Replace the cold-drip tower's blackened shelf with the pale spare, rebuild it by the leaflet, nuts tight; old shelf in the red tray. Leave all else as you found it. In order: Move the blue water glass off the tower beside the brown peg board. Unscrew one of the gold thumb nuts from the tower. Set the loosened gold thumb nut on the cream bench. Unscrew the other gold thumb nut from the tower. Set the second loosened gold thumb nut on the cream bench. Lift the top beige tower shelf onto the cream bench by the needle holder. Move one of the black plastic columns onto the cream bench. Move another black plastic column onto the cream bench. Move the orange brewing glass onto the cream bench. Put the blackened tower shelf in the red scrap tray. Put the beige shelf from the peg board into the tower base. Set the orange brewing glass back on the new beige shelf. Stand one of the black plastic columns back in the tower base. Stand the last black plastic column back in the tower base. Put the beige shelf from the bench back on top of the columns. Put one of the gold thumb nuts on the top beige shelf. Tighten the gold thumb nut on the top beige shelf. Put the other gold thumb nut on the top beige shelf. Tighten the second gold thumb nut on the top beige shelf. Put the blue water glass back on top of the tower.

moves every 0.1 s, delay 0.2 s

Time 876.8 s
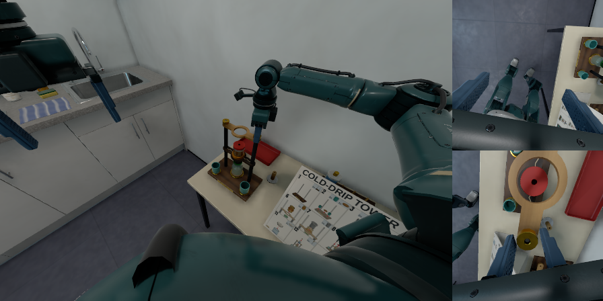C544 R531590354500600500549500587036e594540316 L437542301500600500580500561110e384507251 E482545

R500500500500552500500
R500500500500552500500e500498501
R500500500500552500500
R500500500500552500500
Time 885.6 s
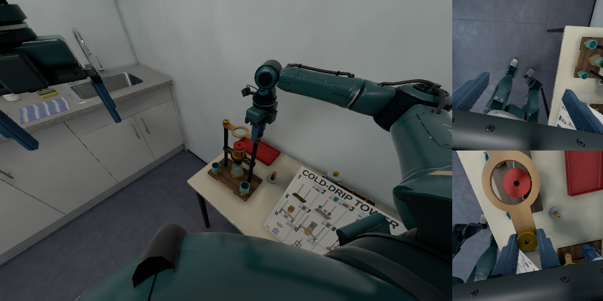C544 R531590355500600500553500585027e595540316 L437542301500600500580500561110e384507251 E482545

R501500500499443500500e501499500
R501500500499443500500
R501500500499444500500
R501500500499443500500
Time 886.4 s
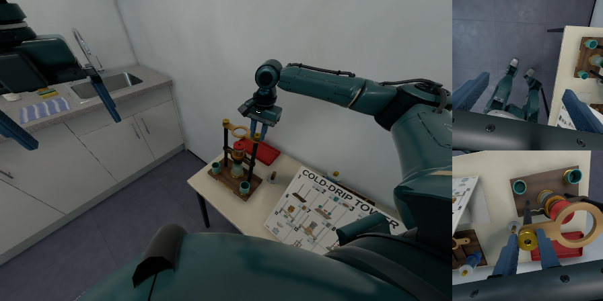C544 R531590354500600500411500545027e595540316 L437542301500600500580500561110e384507251 E482545

R500500500500488500500
hold
hold
R501500500500504500510
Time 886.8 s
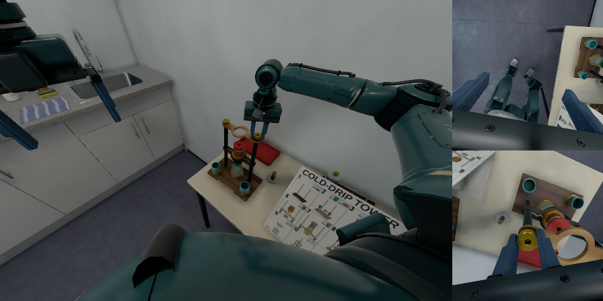C544 R531590354500600500401500516027e595540316 L437542301500600500580500561110e384507251 E482545

R501500500500511500509
R500500500500529500500e500497501
R499500500500546500500
R499500500500554500500
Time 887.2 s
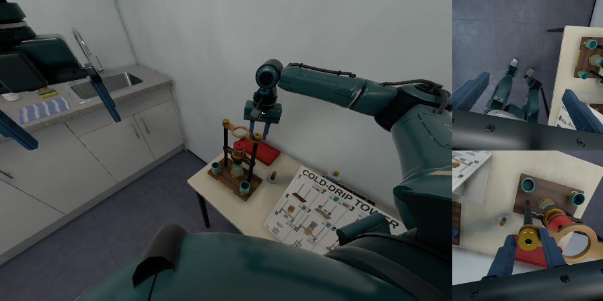C544 R532590354500600500407500536036e595540316 L437542301500600500580500561110e384507251 E482545

R500500500500556500500
R500500500500557500500e500498501
R500500500500557500500
R500500500500556500500
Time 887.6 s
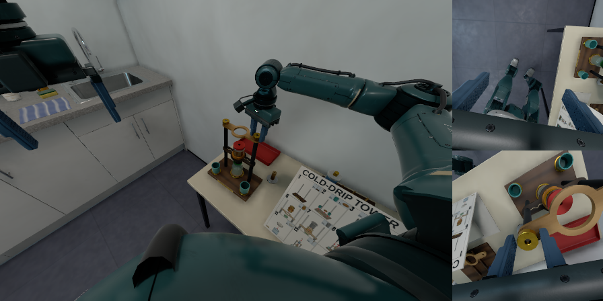C544 R531590354500600500463500593036e595540316 L437542301500600500580500561110e384507251 E482545

R500500500499556500500e500499501
R500500500500556500500
R500500500500556500500
R500500500500556500500
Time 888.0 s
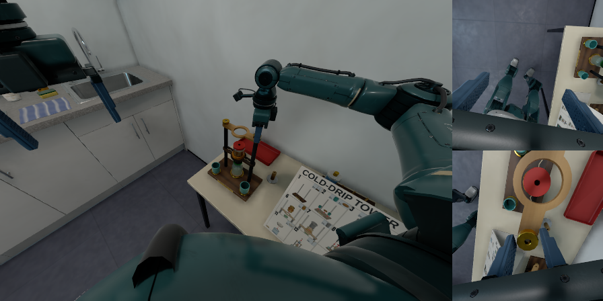C544 R531590355500600500544500590036e594539316 L437542301500600500580500561110e384507251 E482545

R500500500500556500500e500498501
R500500500500556500500
R500500500500557500500
R501500500500558500500
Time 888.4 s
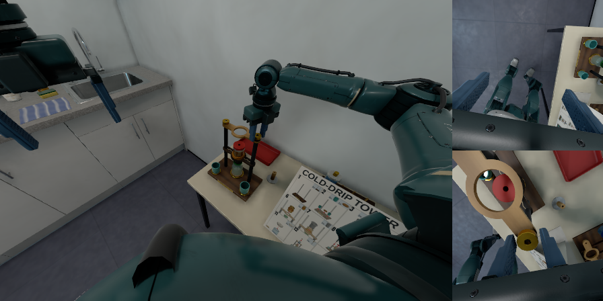C544 R531590354500600500596500528036e594539316 L437542301500600500580500561110e384507251 E482545

R500500500500556500500e501498500
R500500500500556500500
R500500500500556500500
R500500500500557500500e500499500 Le501500500
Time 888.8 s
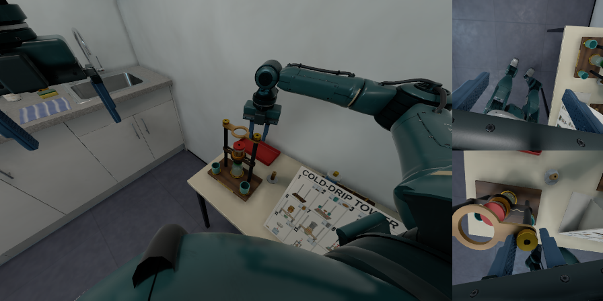C544 R531590354500600500585500447036e594540316 L437542301500600500580500561110e384507251 E482545

R500500500500557500500
R500500500500557500500
R500500500500552500500
R500500500500533500500
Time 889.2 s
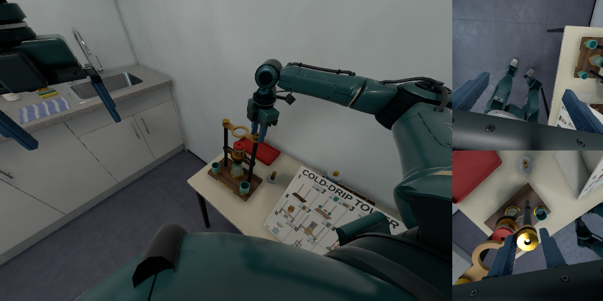C544 R531590354500600500517500401036e595539316 L437542301500600500580500561110e384507251 E482545

R500500500500512500500
R500500500500502500500
hold
R500500500500499500464
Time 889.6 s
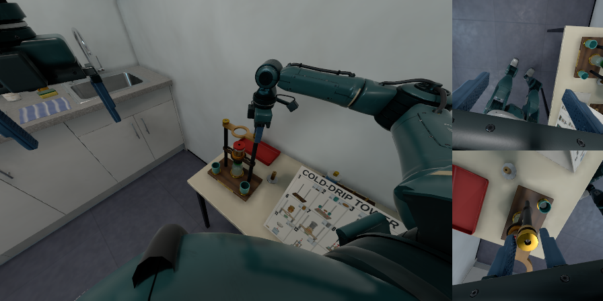C544 R531590354500600500487500401036e595540316 L437542301500600500580500561110e384507251 E482545

R500500500500496500500e500496500 Le500500499
R500500500500489500500
R500499500500471500500
R500499500500454500500
R500499500500445500500
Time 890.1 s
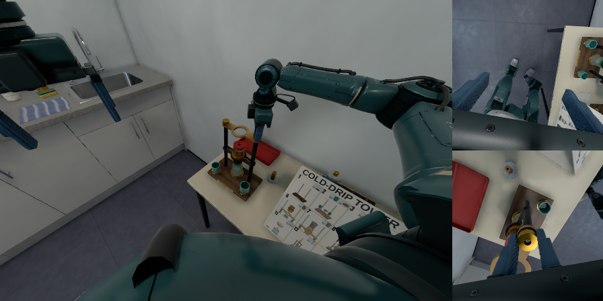C544 R531590354500600500500500400027e595539316 L437541301500600500580500561110e384506250 E482545

R500499500500444500500e500499501
R500499500500444500500
R500499500500443500500
R500499500500443500500e501499500
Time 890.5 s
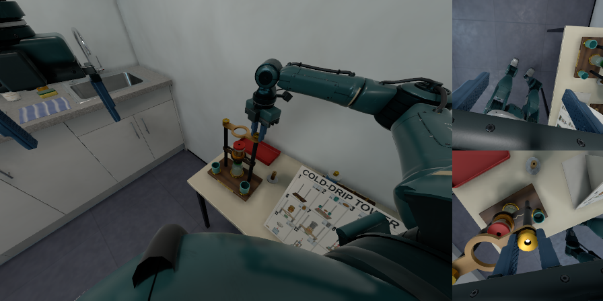C544 R531590354500600500571500430027e594539316 L437542301500600500580500561110e384506250 E482545

R500499500500444500500
R500499500500444500500
R501499500500444500500
R501499500500443500500e501499500
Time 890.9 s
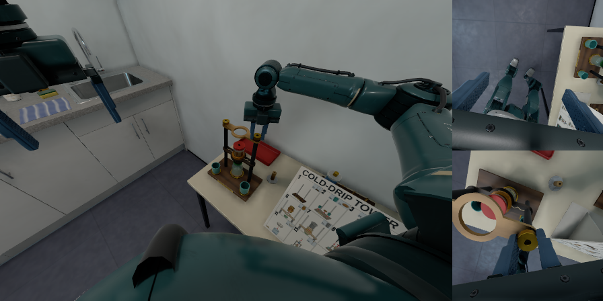C544 R531590355500600500600500506027e594540316 L437542301500600500580500561110e384506250 E482545

R501499500499443500500
R501499500499444500500
R501499500500443500500e501499500
R501499500500444500500
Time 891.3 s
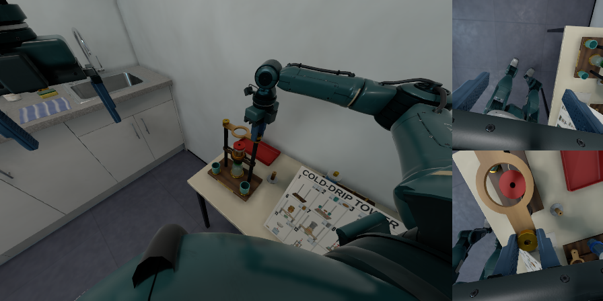C544 R531590355500600500562500579027e594540316 L437542301500600500580500561110e384506250 E482545

R501499500499443500500
R501499500500444500500e501499500
R501499500500444500500
R501499500499444500500
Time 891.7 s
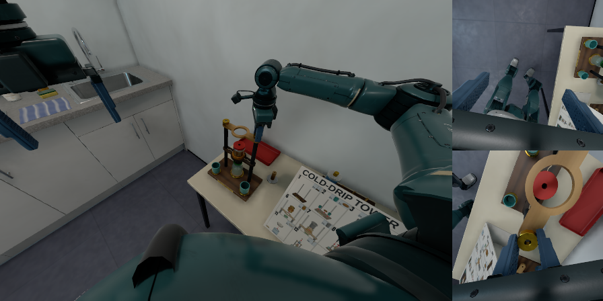C544 R531590354500600500483500599027e595540316 L437542301500600500580500561110e384506250 E482545

R501499500500443500500
R501499500500443500500e501498500
R501499500500447500500
R501499500500468500500
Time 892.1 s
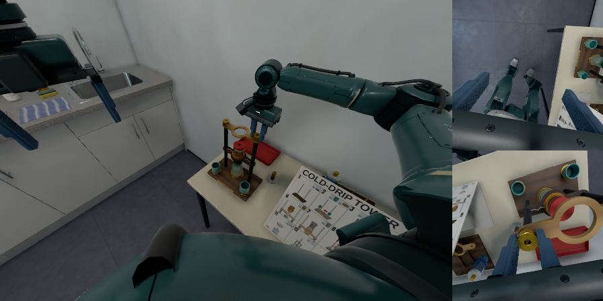C544 R531590354500600500415500553027e595540316 L437542301500600500580500561110e384506250 E482545

R501499500500488500500
hold
hold
R501500500500504500510
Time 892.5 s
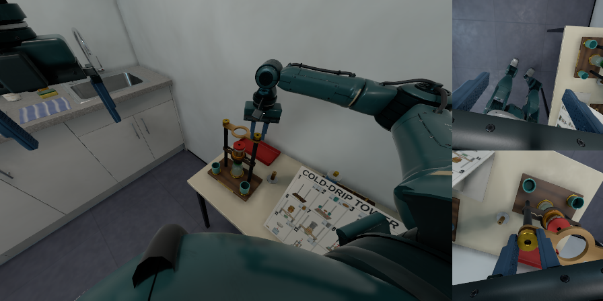C544 R531590354500600500401500516027e595540316 L437542301500600500580500561110e384506250 E482545

R501500500500511500509
R500500500500529500500
R499500500500547500500e499498501
R499500500499555500500
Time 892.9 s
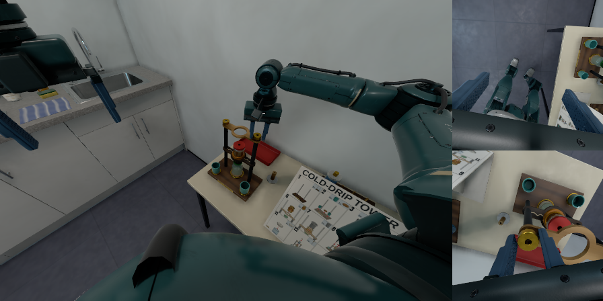C544 R532590354500600500404500528036e595540316 L437542301500600500580500561110e384506250 E482545

R500500500500557500500
R500500500500556500500
R500500500500557500500e500498501
R500500500500557500500
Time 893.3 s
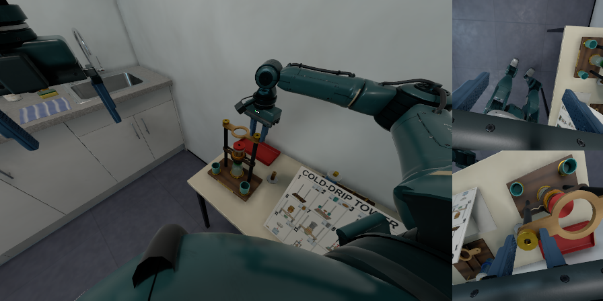C544 R531590355500600500453500588036e595540316 L437542301500600500580500561110e384506250 E482545

R500500500500556500500
R500500500500556500500
R500500500500557500500e500498501
R500500500500557500500
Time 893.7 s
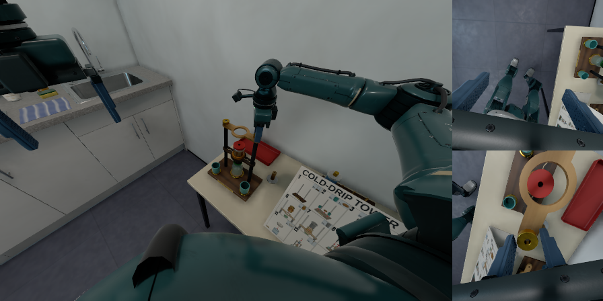C544 R531590355500600500534500594036e595540316 L437542301500600500580500561110e384506250 E482545

R500500500500557500500
R500500500499556500500e500499501
R500500500500557500500
R500500500500556500500
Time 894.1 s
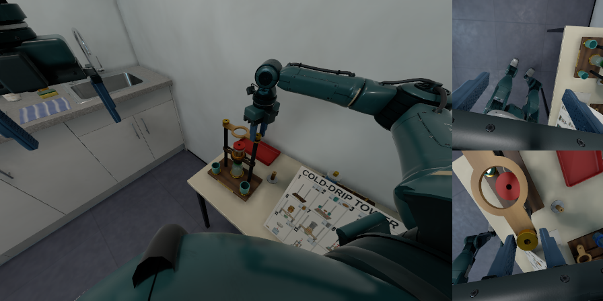C544 R531590355500600500593500536036e594539316 L437542301500600500580500561110e384506250 E482545

R501500500500557500500
R500500500500556500500e501497500 Le501500500
R500500500500556500500
R500499500500556500500
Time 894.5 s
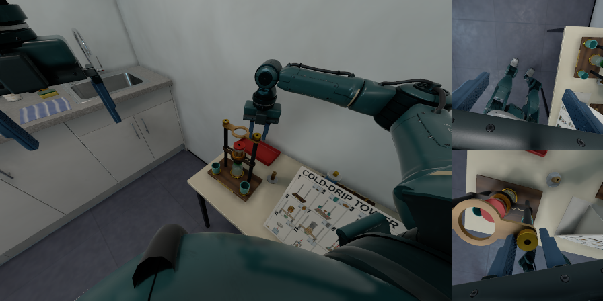C544 R532590355500600500589500455036e594539316 L437542301500600500580500561110e384506250 E482545

R500500500500557500500
R500501500500556500500e500500501
R500500500500553500500 Le500503502
R500499500500533500500
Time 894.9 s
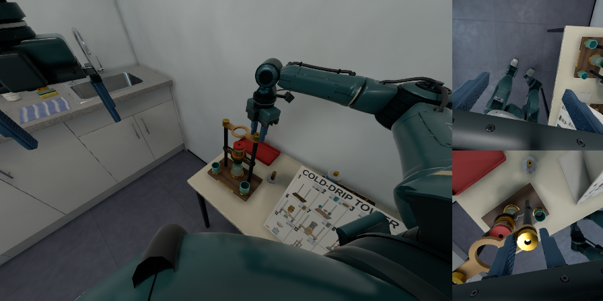C544 R531590355500600500527500404036e594539316 L437542301500600500580500561110e384506250 E482545

R500500500
hold
hold
R500500500500496500464
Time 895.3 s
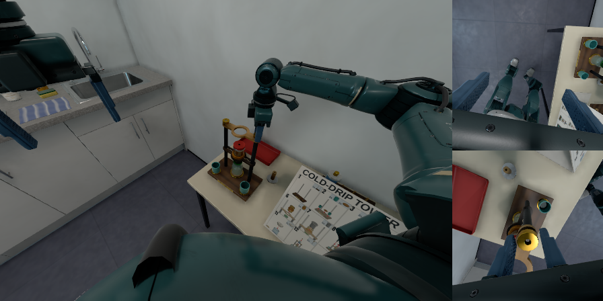C544 R531589355500600500487499401036e595539316 L437541301500600500580500561110e384507251 E482545

R500500500500489500500
R500500500500471500500e499497499
R500500500500454500500
R500500500500446500500
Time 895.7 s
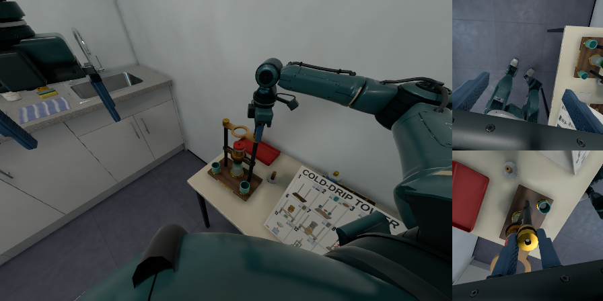C544 R531589355500600499500499400027e595539316 L437541301500600500580500561110e384507251 E482545

R500500500500443500500
R500500500500443500500e500500501
R500500500500444500500
R500500500500444500500
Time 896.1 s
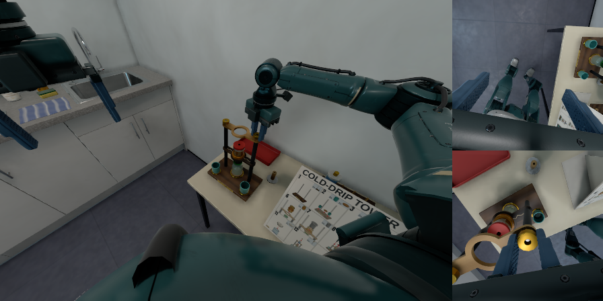C544 R531589355500600500572500430027e594539316 L437542301500600500580500561110e384507251 E482545

R500500500500443500500e501499500
R500500500500444500500
R501500500500444500500
R501500500500443500500
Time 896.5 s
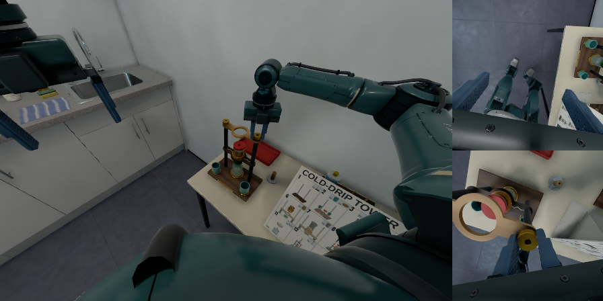C544 R531590355501600500599499516027e594539316 L437542301500600500580500561110e384507251 E482545

R501500500499444500500e501499500
R501500500499444500500
R501500500500444500500
R501500500500444500500
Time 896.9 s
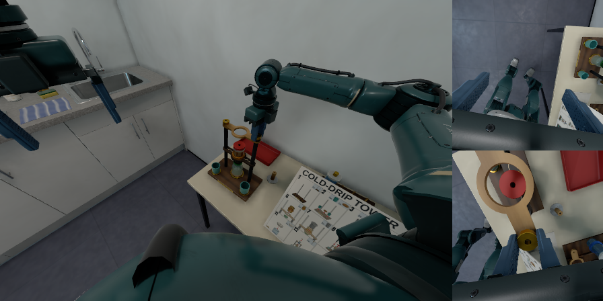C544 R531590355501600500562500578027e594540316 L437542301500600500580500561110e384507251 E482545

R501500500499444500500e501498500
R501500500499443500500
R501500500499443500500
R501500500499443500500
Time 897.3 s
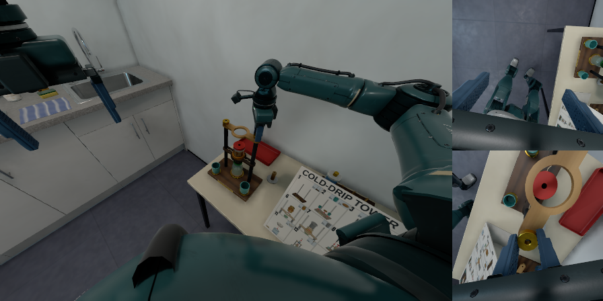C544 R531590355500600500484500599027e595540316 L437542301500600500580500561110e384507251 E482545

R501500500499443500500e501499500
R501500500500443500500
R501500500500447500500
R501500500500467500500
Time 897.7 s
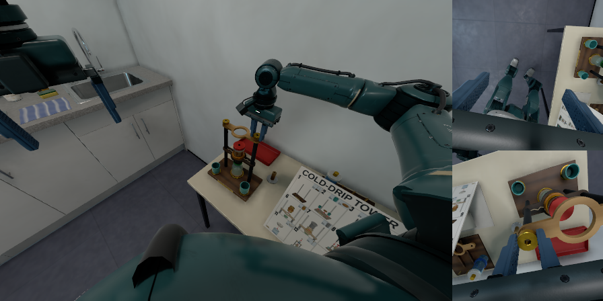C544 R531590354500600500415500553027e595540316 L437542301500600500580500561110e384507251 E482545

hold
hold
hold
R501500500500504500510
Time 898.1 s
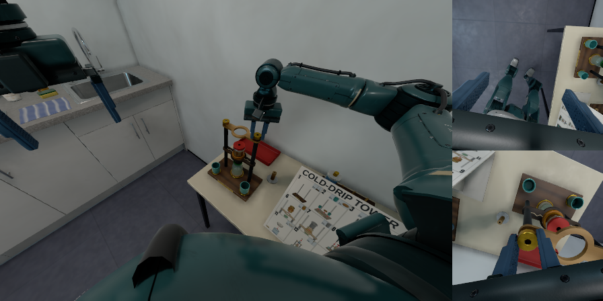C544 R531590354500600500401500516027e595540316 L437542301500600500580500561110e384507251 E482545

R501500500500511500509
R500500500500527500500e500497501
R499500500500543500500
R499500500500550500500
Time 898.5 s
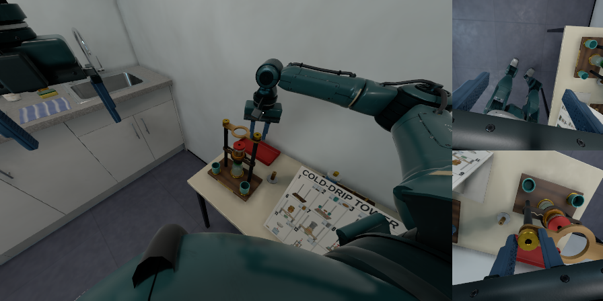C544 R532590354500600500404500528036e595540316 L437542301500600500580500561110e384507251 E482545

R500500500499552500500
R500500500500552500500e499498501
R500500500500552500500
R500500500500552500500
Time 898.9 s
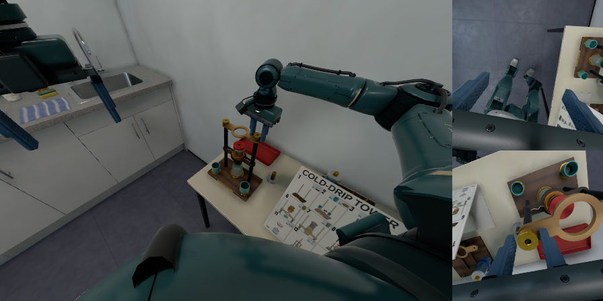C544 R532590355500600500447500585036e595540316 L437542301500600500580500561110e384507251 E482545

R500500500500553500500
R500500500500552500500e500498501
R500500500500552500500
R500500500500552500500
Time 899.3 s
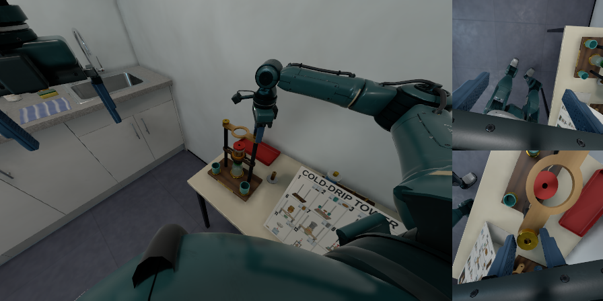C544 R531590354500600500522500598036e595540316 L437542301500600500580500561110e384507251 E482545

R500500500499552500500
R500500500500552500500e500498501
R500500500500553500500
R500500500500553500500
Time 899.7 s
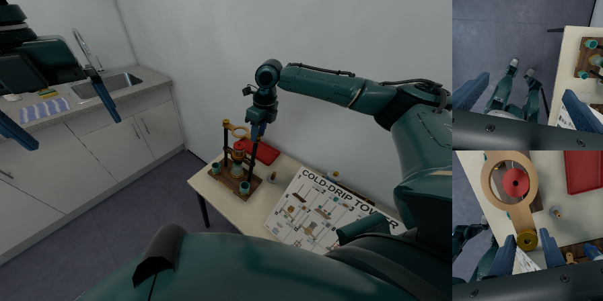C544 R531590355500600500583500555036e594540316 L437542301500600500580500561110e384507251 E482545

R500500500500552500500
R500500500500552500500e500498501
R500500500500552500500
R500500500500552500500
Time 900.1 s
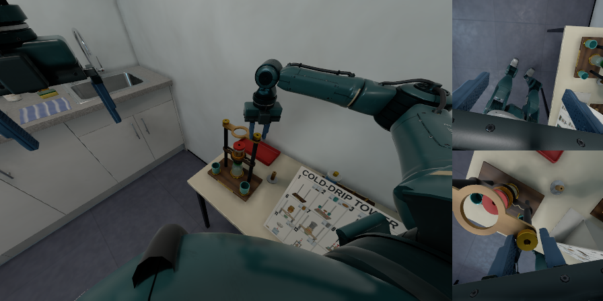C544 R531590355500600500598500481036e594540316 L437542301500600500580500561110e384507251 E482545

R500500500500548500500
R500500500500531500500
hold
hold
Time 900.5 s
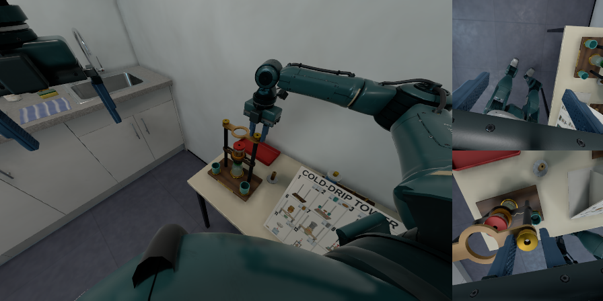C544 R531590355500600500562500421036e594540316 L437542301500600500580500561110e384507251 E482545

hold
R500500500500496500464
R500500500500489500500e500496500 Le501500500
R500500500500473500500
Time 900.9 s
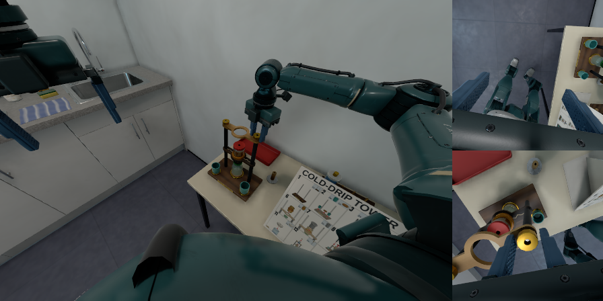C544 R531590354500600500559500419036e594540316 L437542301500600500580500561110e384507251 E482545

R500500500500457500500
R501500500500450500500
R501500500500449500500
R501500500500449500500e500498500 Le500500499
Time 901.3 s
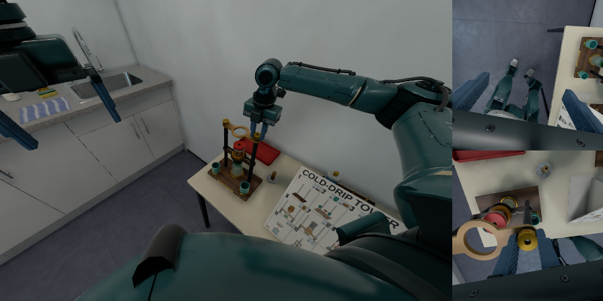C544 R531589354500600500589500455027e594539316 L437542301500600500580500561110e384507251 E482545

R501500500500448500500
R501500500500448500500
R501500500500447500500
R501500500500448500500e500499501
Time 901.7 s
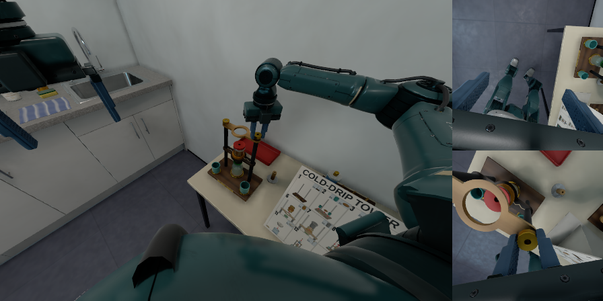C544 R531589354500600500592500538027e595539316 L437541301500600500580500561110e385506250 E482545

R501500500500448500500
R501500500500448500500
R501500500500448500500
R501500500500448500500e500499501
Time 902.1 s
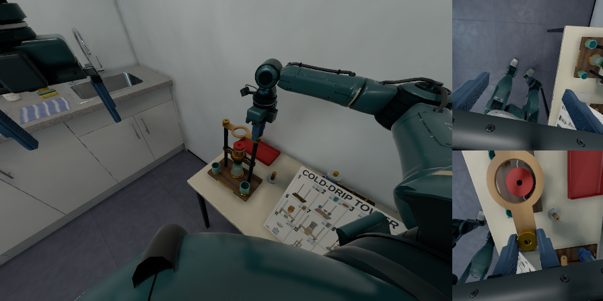C544 R531590355500600500549500587027e595540316 L437542301500600500580500561110e384506250 E482545

R500500500500448500500
R500500500500448500500
R500500500500448500500
R500500500500448500500e500498501
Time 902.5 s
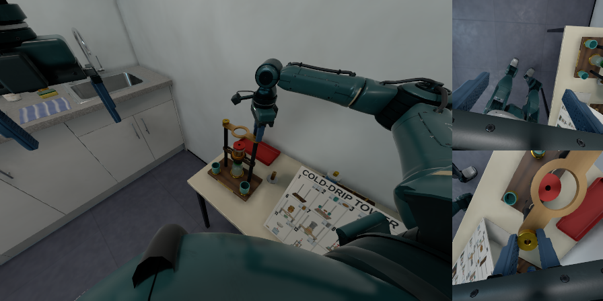C544 R531589355500600500474500597027e595540316 L437542301500600500580500561110e384506250 E482545

R500500500500448500500
R500500500500448500500
R500499500500452500500
R500498500500469500500
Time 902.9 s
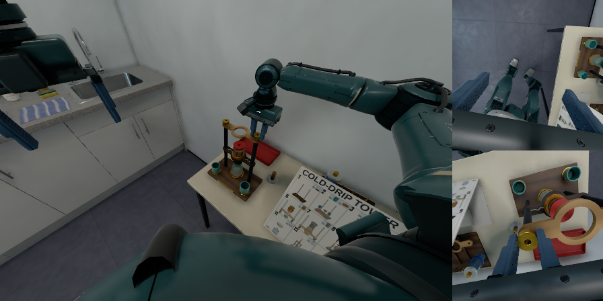C544 R531590355500600500414500551027e595540316 L437542301500600500580500561110e384506250 E482545

R500496500
hold
R500499500500500500500
R500500500
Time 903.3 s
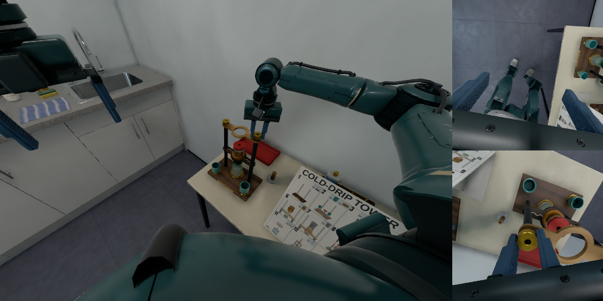C544 R531589355500600500401500516027e595540316 L437542301500600500580500561110e384506250 E482545

hold
R500499500
R500493500
R500488499500501500500
R498486496500505500500
